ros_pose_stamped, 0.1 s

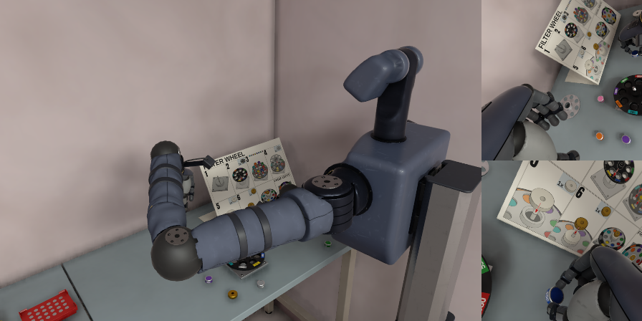R 456 -62 65, 0 -1 -100, 92 -40 1, 10, tips 15 29 124, 16 64 126, 6 44 66, -10 40 58, -21 40 53. L 489 280 321, 0 0 -100, -64 77 0, 42, tips 15 -18 125, 21 -75 125, 4 -75 125, -12 -76 122, -27 -78 109. Camera -285 844 891, 63 -65 -42, -72 -69 -3
right_pose: {position: {x: 0.4564, y: -0.0620, z: 0.0651}, orientation: {x: 0.836, y: 0.549, z: -0.001, w: 0.004}}
right_gripper: {position: 0.0095}
right_thumb: {thumb_x: 0.0153, thumb_y: 0.0291, thumb_z: 0.1244}
right_index: {index_x: 0.0159, index_y: 0.0635, index_z: 0.1259}
right_middle: {middle_x: 0.0063, middle_y: 0.0437, middle_z: 0.0658}
right_ring: {ring_x: -0.0096, ring_y: 0.0402, ring_z: 0.0581}
right_little: {little_x: -0.0214, little_y: 0.0402, little_z: 0.0528}
left_pose: {position: {x: 0.4894, y: 0.2801, z: 0.3212}, orientation: {x: -0.341, y: 0.940, z: 0.001, w: 0.000}}
left_gripper: {position: 0.0423}
left_thumb: {thumb_x: 0.0150, thumb_y: -0.0180, thumb_z: 0.1245}
left_index: {index_x: 0.0210, index_y: -0.0753, index_z: 0.1251}
left_middle: {middle_x: 0.0041, middle_y: -0.0753, middle_z: 0.1248}
left_ring: {ring_x: -0.0125, ring_y: -0.0757, ring_z: 0.1217}
left_little: {little_x: -0.0275, little_y: -0.0779, little_z: 0.1088}

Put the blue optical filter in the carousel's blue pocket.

right_pose: {position: {x: 0.4360, y: -0.0004, z: 0.0700}, orientation: {x: 0.763, y: 0.646, z: -0.002, w: -0.002}}
right_gripper: {position: 0.0000}
right_thumb: {thumb_x: 0.0162, thumb_y: 0.0414, thumb_z: 0.1213}
right_index: {index_x: 0.0174, index_y: 0.0512, index_z: 0.1225}
right_middle: {middle_x: 0.0063, middle_y: 0.0447, middle_z: 0.0628}
right_ring: {ring_x: -0.0097, ring_y: 0.0410, ring_z: 0.0567}
right_little: {little_x: -0.0214, little_y: 0.0412, little_z: 0.0508}
left_pose: {position: {x: 0.4896, y: 0.2803, z: 0.3215}, orientation: {x: -0.341, y: 0.940, z: 0.001, w: 0.001}}
left_gripper: {position: 0.0421}
left_thumb: {thumb_x: 0.0147, thumb_y: -0.0180, thumb_z: 0.1237}
left_index: {index_x: 0.0210, index_y: -0.0755, index_z: 0.1251}
left_middle: {middle_x: 0.0041, middle_y: -0.0754, middle_z: 0.1249}
left_ring: {ring_x: -0.0125, ring_y: -0.0756, ring_z: 0.1216}
left_little: {little_x: -0.0274, little_y: -0.0777, little_z: 0.1088}
